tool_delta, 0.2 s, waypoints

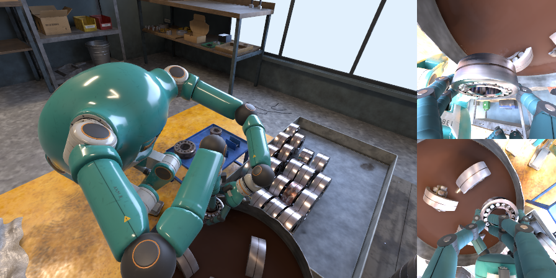R 32 602 452, 0 100 -1, -18 1 98, 4, tips 0 -11 145, 12 10 147, -12 10 147. L 36 672 483, -69 72 -4, 7 1 -100, 91, tips 0 53 145, 12 -57 147, -12 -54 147. Base. Camera 1114, 3 60 80, 100 -5 0

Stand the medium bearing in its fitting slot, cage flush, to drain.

R504468500499500500501t500500500i500501500m500500500 L520500471500519500485t500452489i500543494m500541494 B499500500
